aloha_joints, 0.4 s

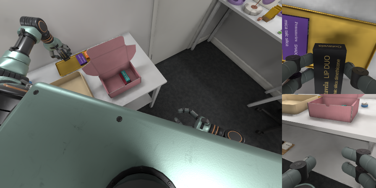R joints -42 42 120 109 -51 -6, 279 -145 96, 24 90 -35, 97 -26 0, 35, tips 0 -26 146, 12 25 147, -12 25 147. L joints 11 62 71 54 -84 -49, 450 678 105, 9 14 -99, -85 53 0, 36, tips 0 27 145, 12 -27 146, -12 -26 146. Torso joints 699. Base. Head 17 68. Camera 115 26 678, 36 11 -93, 29 -96 0
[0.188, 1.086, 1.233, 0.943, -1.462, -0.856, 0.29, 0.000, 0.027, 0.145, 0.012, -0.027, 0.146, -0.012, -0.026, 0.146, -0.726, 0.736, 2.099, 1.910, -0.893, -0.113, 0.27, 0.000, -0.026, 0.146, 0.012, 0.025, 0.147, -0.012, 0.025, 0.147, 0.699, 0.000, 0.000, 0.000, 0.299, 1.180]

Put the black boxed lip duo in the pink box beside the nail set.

[0.185, 1.124, 1.255, 0.982, -1.484, -0.844, 0.17, 0.000, 0.019, 0.143, 0.012, -0.022, 0.145, -0.012, -0.020, 0.146, -0.726, 0.736, 2.099, 1.910, -0.893, -0.113, 0.27, 0.000, -0.027, 0.146, 0.012, 0.025, 0.147, -0.012, 0.025, 0.147, 0.699, 0.000, 0.000, 0.000, 0.299, 1.180]
